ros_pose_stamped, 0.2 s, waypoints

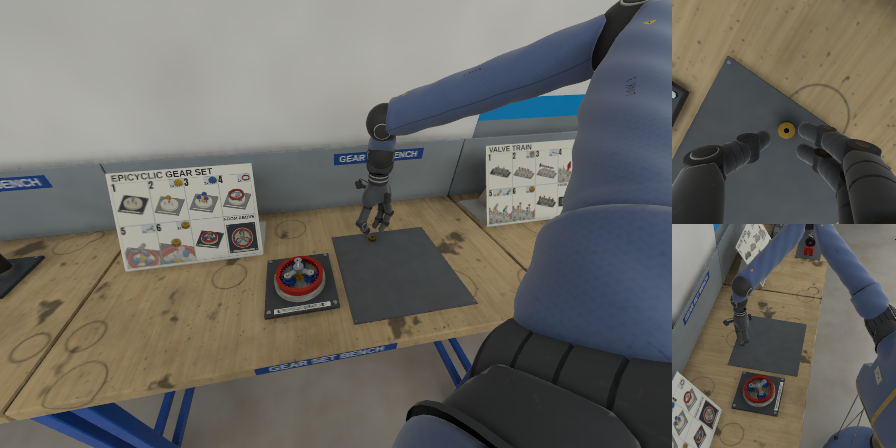R 630 -527 58, 0 0 -100, 14 -99 0, 34, tips 0 -29 177, 15 28 178, -15 27 178. Head -33 37. Camera 127 -55 588, 67 -43 -60, -54 -84 0
pose: {position: {x: 0.6301, y: -0.5268, z: 0.0579}, orientation: {x: -0.997, y: -0.072, z: 0.002, w: 0.002}}
gripper: {position: 0.0338}
thumb: {thumb_x: 0.0000, thumb_y: -0.0288, thumb_z: 0.1766}
index: {index_x: 0.0152, index_y: 0.0276, index_z: 0.1782}
middle: {middle_x: -0.0152, middle_y: 0.0274, middle_z: 0.1780}
head: {pan: -0.572, tilt: 0.641}

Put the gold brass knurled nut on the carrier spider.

pose: {position: {x: 0.6308, y: -0.5263, z: 0.0396}, orientation: {x: -0.997, y: -0.072, z: 0.002, w: 0.002}}
thumb: {thumb_x: 0.0000, thumb_y: -0.0289, thumb_z: 0.1766}
index: {index_x: 0.0152, index_y: 0.0277, index_z: 0.1782}
middle: {middle_x: -0.0152, middle_y: 0.0275, middle_z: 0.1780}
